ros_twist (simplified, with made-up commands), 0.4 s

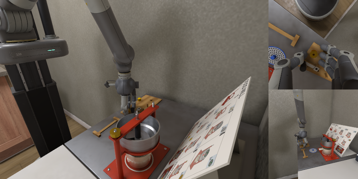R 427 315 33, -3 3 -100, -66 75 4, 39, tips 0 -31 175, 30 31 178, 0 31 178, -30 30 178. Base. Camera 943 -73 426, -69 59 -41, 67 74 -5

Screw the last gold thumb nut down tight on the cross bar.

twist: {linear: {x: 0.000, y: 0.001, z: -0.004}, angular: {x: -0.01, y: 0.00, z: 0.01}}
gripper: {position: 0.039}
thumb: {thumb_x: 0.000, thumb_y: -0.013, thumb_z: 0.006}
index: {index_x: 0.000, index_y: 0.001, index_z: 0.002}
middle: {middle_x: 0.000, middle_y: 0.001, middle_z: 0.003}
ring: {ring_x: 0.000, ring_y: 0.001, ring_z: 0.002}
cmd_vel: {linear: {x: 0.000, y: 0.000}, angular: {z: 0.000}}
